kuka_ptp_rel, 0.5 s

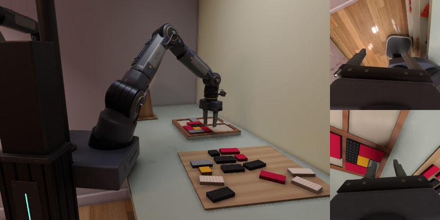R joints 8 44 -50 82 22 52 -14, 429 -524 78, 0 0 -100, -67 -74 0, 48. L joints 1 -5 3 106 -20 80 5, 341 286 314, 0 0 -100, 0 -100 0, 110. Torso joints 522. Base. Camera -722 -454 436, 96 13 -25, 14 -99 -1

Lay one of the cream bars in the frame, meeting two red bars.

R: PTP_REL {A1 15.61, A2 -8.03, A3 6.70, A4 3.92, A5 -4.96, A6 -2.93, A7 -31.81}
L: PTP_REL {A1 0.00, A2 0.07, A3 -0.01, A4 -0.04, A5 0.00, A6 -0.01, A7 0.00}
